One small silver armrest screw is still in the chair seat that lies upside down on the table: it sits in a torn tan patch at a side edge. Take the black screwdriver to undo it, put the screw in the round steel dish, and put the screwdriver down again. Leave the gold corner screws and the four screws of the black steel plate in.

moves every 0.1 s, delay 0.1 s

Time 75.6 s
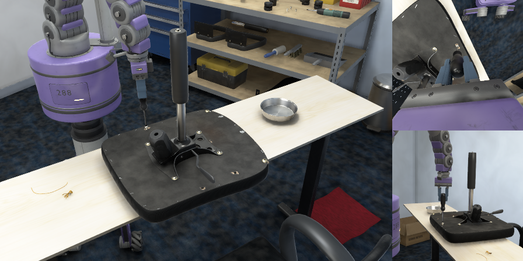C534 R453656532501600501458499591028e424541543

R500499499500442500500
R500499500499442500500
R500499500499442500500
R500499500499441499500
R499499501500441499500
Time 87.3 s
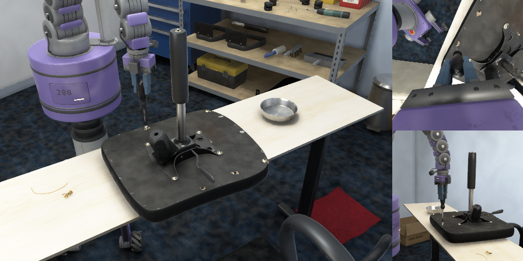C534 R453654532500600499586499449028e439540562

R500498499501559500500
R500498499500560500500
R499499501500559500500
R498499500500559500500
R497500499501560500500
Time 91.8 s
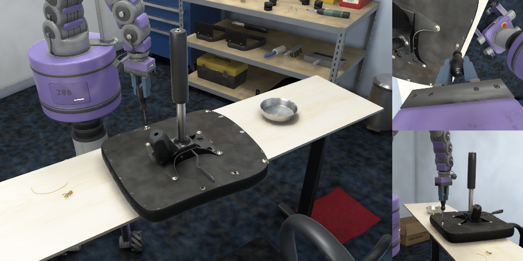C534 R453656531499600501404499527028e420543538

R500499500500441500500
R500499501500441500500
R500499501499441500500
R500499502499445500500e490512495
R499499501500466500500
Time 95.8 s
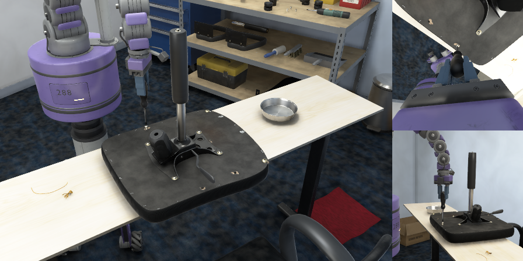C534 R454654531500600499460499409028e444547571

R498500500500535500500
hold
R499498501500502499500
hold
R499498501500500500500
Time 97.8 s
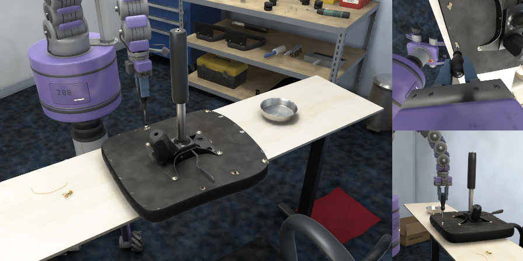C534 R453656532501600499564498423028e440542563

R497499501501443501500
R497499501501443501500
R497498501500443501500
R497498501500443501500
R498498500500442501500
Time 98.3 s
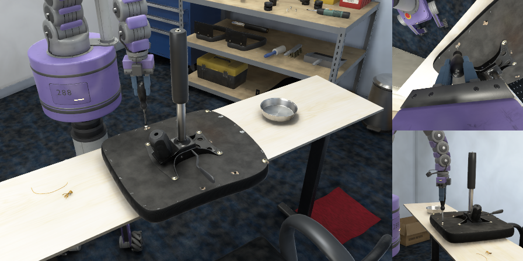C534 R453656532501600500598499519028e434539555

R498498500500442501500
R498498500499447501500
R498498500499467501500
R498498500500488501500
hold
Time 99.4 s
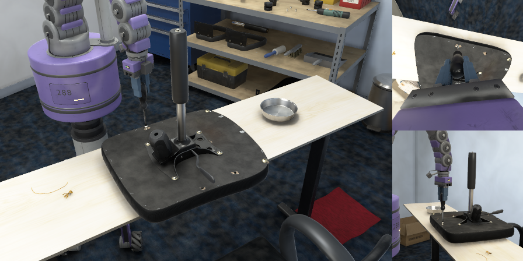C534 R453655532500600501562499578028e430538550

R499482502499516499500
R499482502500526500500
R500485501501535500500
R502491501501540500500
R503496501501540500500
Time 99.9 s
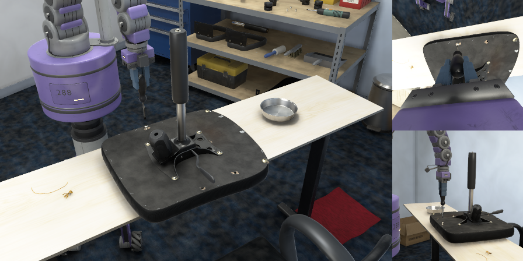C534 R453647532500600500590499543028e431534557

R503499497503540500500
R502500493505540500500
R500500489509539498500
R499500485512537496500
R493502483516536493500
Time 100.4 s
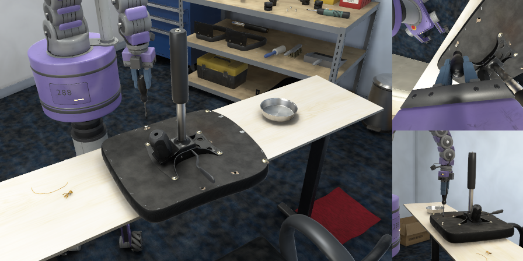C534 R455648528504599510595499470028e431536549

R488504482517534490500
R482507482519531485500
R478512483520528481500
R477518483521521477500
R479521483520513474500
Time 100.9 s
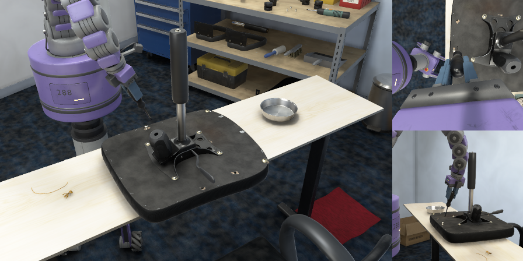C534 R447653519540585533563500422028e397549517

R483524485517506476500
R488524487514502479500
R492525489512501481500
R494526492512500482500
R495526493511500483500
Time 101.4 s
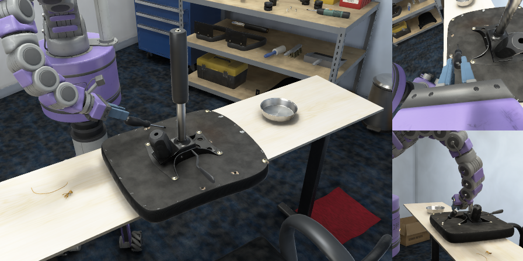C534 R440666511572549549556501417009e374585497

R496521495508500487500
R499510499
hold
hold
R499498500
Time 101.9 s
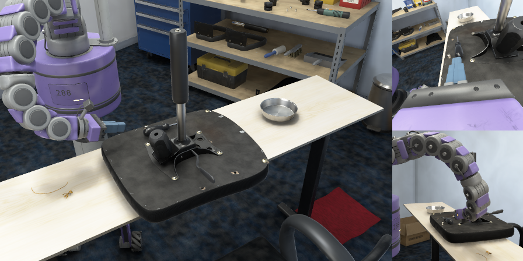C534 R439673509578533553556501417000e374598493

R499499501500500500540
R503501504499500501540
R508504507498500503540
R513508510497500504535
R516510512496500505500
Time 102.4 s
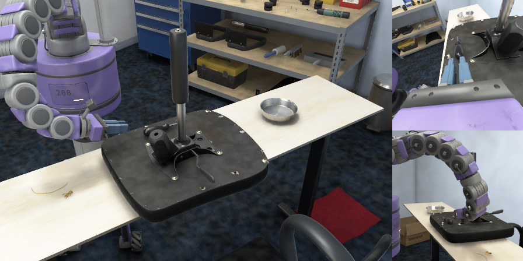C534 R442675511577536552556501417022e377598494

R518511513495501506500
R518512513495501506500
R518512514497500504500
R519512513498500503500
R518512512
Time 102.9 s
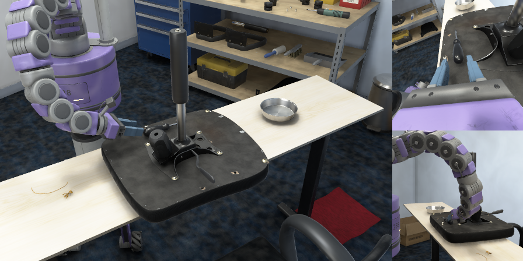C534 R452682518574546550556500417043e387598497

R518511514
R515508512
R511505508
R505502504
hold
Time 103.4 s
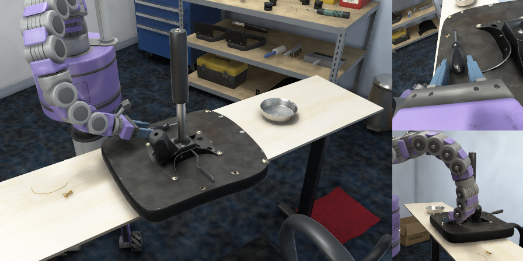C534 R460688523573547549556500417043e394602499

hold
R499498500500500500460
R499498501500500500460
R499499501500500500460
R499499501500500500490
R499499500500500500490
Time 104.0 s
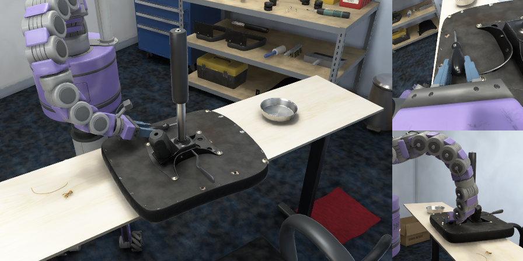C534 R460688523573547549556500417033e394602499

R499499500500500500490
hold
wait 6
R496494499
R493490496
R487489493
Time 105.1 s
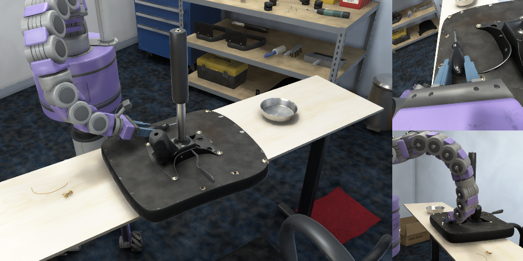C534 R459686522573548549555500417033e392600499

R482492490
R479494488
R479496488
R479497488
R479499488
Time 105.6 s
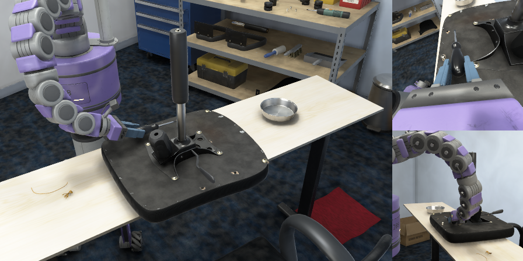C534 R449684515573547549556500417033e384598496

R479500488
R480500488
R480502488500499499500
R482505489
R487507492
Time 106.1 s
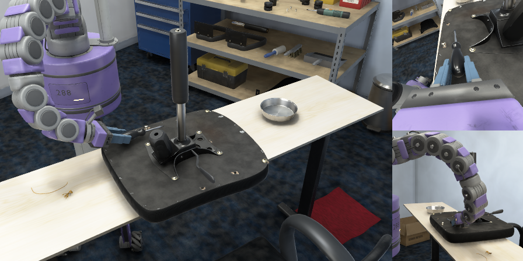C534 R439686508573547550556500417033e378601493

R493506498500500500519
R497503500
hold
hold
hold
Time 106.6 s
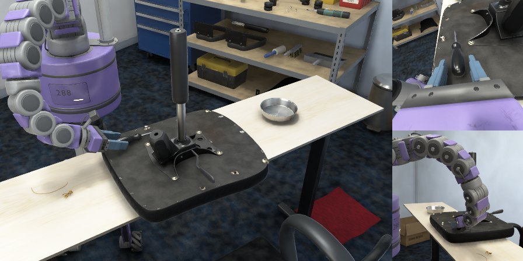C534 R437688507573547550556500417052e377602493

hold
R500487502499502502500
R501475504498504505500
R504470511496506510500
R508473515495509513500
R511478522494511516492
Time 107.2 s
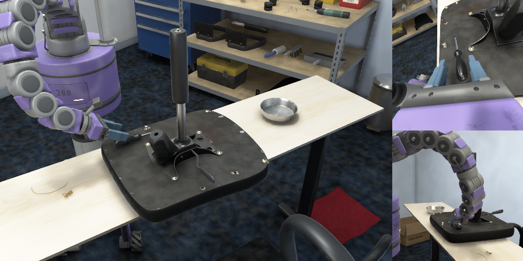C534 R439677511570559540548503412052e374585499

R513488528492513519500
R516498533491514521491e532464532
R518508535491515522500
R517515533492515523493
R515516523494512517500
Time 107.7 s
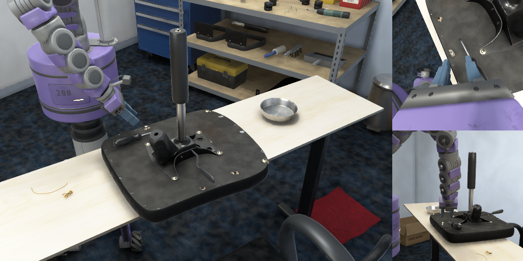C534 R448678528549586513523502403030e390570516

R510516512496507511500
R504510505498503505500
hold
hold
hold
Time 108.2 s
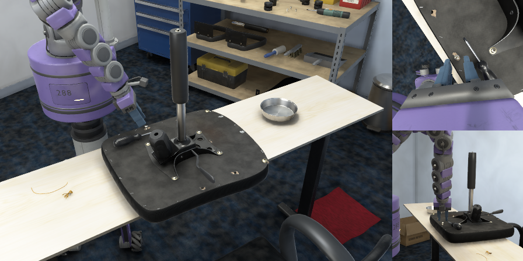C534 R451683531540591506516500401030e397573519

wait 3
R500499501
hold
R500498501
hold
hold
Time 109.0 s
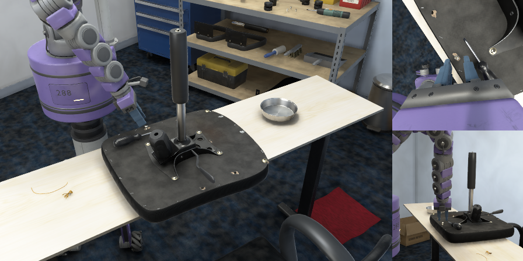C534 R451683531540591507516500401030e398573519

R503505502
R506511504
R506512504500501501500
R504509502
R503506500
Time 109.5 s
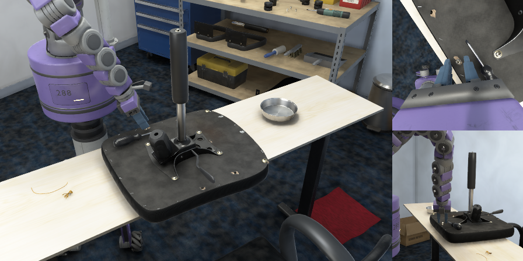C534 R454688532540592507515500401030e400578518

R501505500
R500503501
R500500501
hold
hold
R499499501500500499497
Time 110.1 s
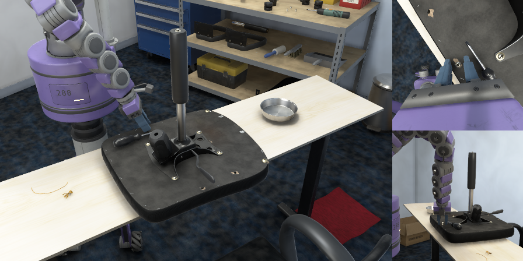C534 R455690532540592506515500401030e400581517

hold
R499499500500500500497
hold
R499498501500500500497
hold
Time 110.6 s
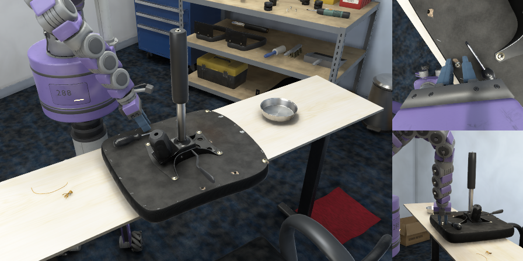C534 R455690532540591507516500401021e400581517

R499499501500500500497
hold
R499499501500500500497
R499498501
R499498501500500500497
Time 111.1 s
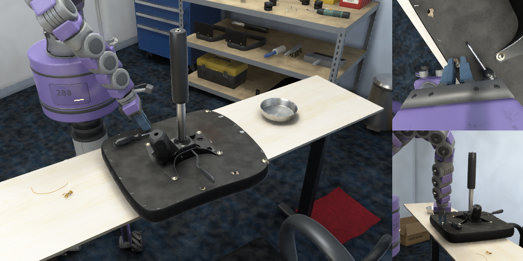C534 R454690532540591507516500401015e400581517

hold
R499499501500500500497
hold
R499498501500500500497
R499496501
R499493501
R499489501
